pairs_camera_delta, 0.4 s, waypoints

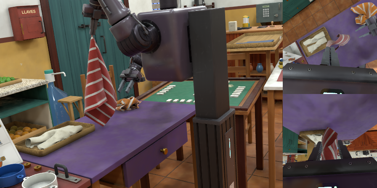R -94 -19 1759, -39 80 -46, 81 6 -59, 42. L -226 -287 1542, -21 87 45, 92 2 39, 1. Base. Camera 1341, -11 -96 -24

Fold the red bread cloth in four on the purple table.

R: position x=-7 y=+2 z=-6 rotation rx=+0.0 ry=+0.0 rz=+0.0 | L: position x=-1 y=-1 z=+0 rotation rx=-2.7 ry=+10.8 rz=+5.4 grip=-1 | base forward=+0 left=+0 turn_left=+0.0
